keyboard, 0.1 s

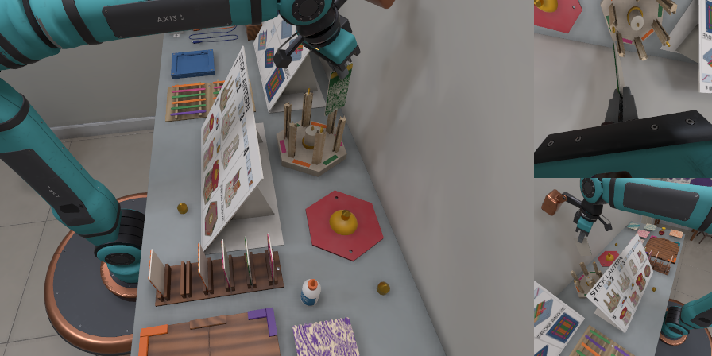R 143 398 583, 43 85 30, -58 1 81, 3. Base. Camera 700, -2 79 61, 100 2 0

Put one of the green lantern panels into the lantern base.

> f7 w1 x3
